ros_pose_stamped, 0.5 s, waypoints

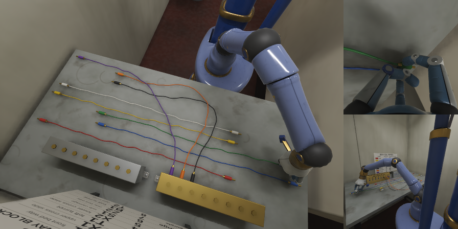R 545 355 20, 1 38 -93, 1 93 38, 21, tips 0 28 102, 13 5 131, -12 4 131. Base. Camera 706 -96 676, -34 -9 -94, -30 95 2
pose: {position: {x: 0.5446, y: 0.3550, z: 0.0197}, orientation: {x: 0.007, y: 0.981, z: 0.193, w: 0.005}}
gripper: {position: 0.0205}
thumb: {thumb_x: 0.0000, thumb_y: 0.0281, thumb_z: 0.1016}
index: {index_x: 0.0132, index_y: 0.0047, index_z: 0.1312}
middle: {middle_x: -0.0118, middle_y: 0.0044, middle_z: 0.1312}
base: {forward: 0.0000, left: 0.0000, turn_left: 0.000}

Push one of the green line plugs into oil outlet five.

pose: {position: {x: 0.5685, y: 0.2787, z: 0.0597}, orientation: {x: 0.222, y: 0.957, z: 0.164, w: 0.089}}
gripper: {position: 0.0059}
thumb: {thumb_x: 0.0000, thumb_y: 0.0280, thumb_z: 0.1014}
index: {index_x: 0.0069, index_y: 0.0044, index_z: 0.1280}
middle: {middle_x: -0.0047, middle_y: 0.0039, middle_z: 0.1278}
base: {forward: 0.0003, left: -0.0003, turn_left: 0.000}
